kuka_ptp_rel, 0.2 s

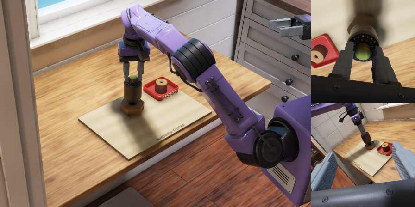R joints 151 77 47 128 -2 -29 141, 447 -104 289, 35 93 -10, 89 -36 -26, 94. L joints 146 26 13 72 -2 -92 13, 574 360 148, 0 0 -100, 31 95 0, 34. Torso joints 626. Base. Camera -666 1014 1095, 69 -41 -60, -48 -88 5

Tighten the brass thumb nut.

R: PTP_REL {A1 0.01, A2 0.08, A3 -0.02, A4 -0.01, A5 -0.02, A6 -0.07, A7 0.02}
L: PTP_REL {A1 0.65, A2 -4.49, A3 -5.65, A4 0.13, A5 5.90, A6 2.06, A7 19.43}
